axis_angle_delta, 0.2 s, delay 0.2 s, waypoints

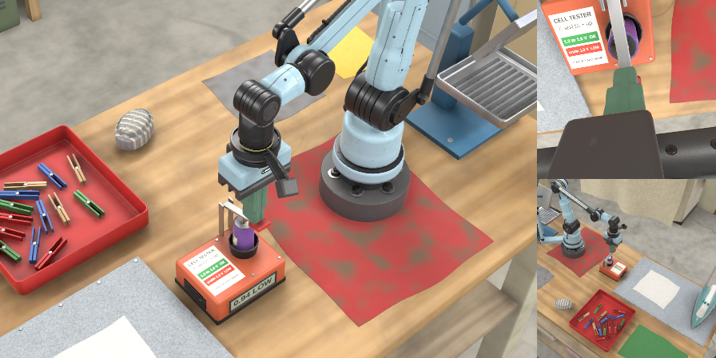R 180 219 162, 0 0 -100, -71 -71 0, 0. Camera 125 1108 1156, 3 -69 -72, -100 -8 4

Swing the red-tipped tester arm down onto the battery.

position: 4.0 -3.9 5.2; rotation: -0.75 -0.66 0.05 0.4; gripper: 0.1
